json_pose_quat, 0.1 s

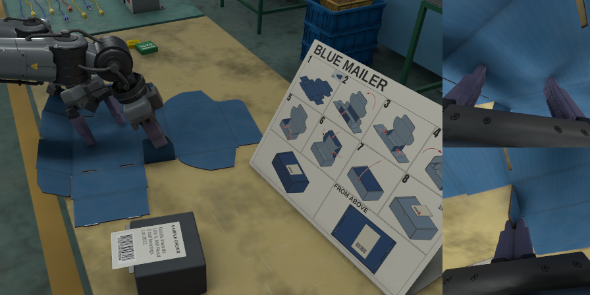R 721 -124 918, 34 0 -94, 1 100 0, 5. L 601 10 870, 34 -32 -88, 68 73 0, 94. Base. Camera 691 -920 1489, 16 78 -60, 98 -20 0
{"right": {"position": [0.721, -0.124, 0.918], "rotation": [0.175, 0.003, 0.985, -0.001], "gripper": 0.005}, "left": {"position": [0.601, 0.010, 0.870], "rotation": [0.226, 0.357, 0.902, -0.089], "gripper": 0.094}, "base": [0.000, 0.000, 0.000]}

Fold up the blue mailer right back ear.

{"right": {"position": [0.719, -0.125, 0.916], "rotation": [0.174, 0.005, 0.985, -0.001], "gripper": 0.000}, "left": {"position": [0.595, 0.011, 0.859], "rotation": [0.218, 0.361, 0.902, -0.087]}, "base": [0.000, 0.000, 0.001]}
